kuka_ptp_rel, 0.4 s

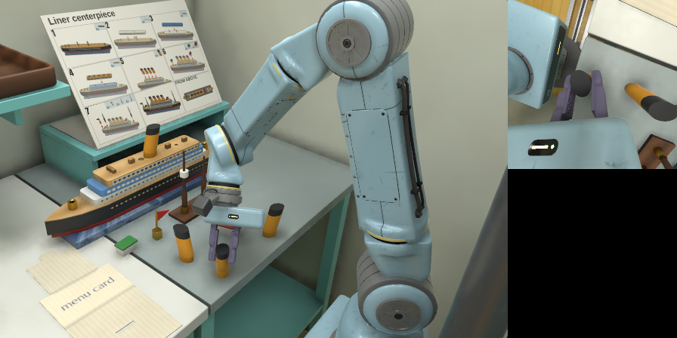R joints -27 12 -25 133 20 71 14, 340 119 53, -28 47 -84, 86 52 0, 23. Torso joints 334. Camera -53 577 571, 50 -71 -49, -79 -61 6

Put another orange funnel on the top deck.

PTP_REL {A1 2.21, A2 -0.24, A3 2.13, A4 -9.46, A5 -15.65, A6 14.86, A7 -8.67}
GRIP(0.0)
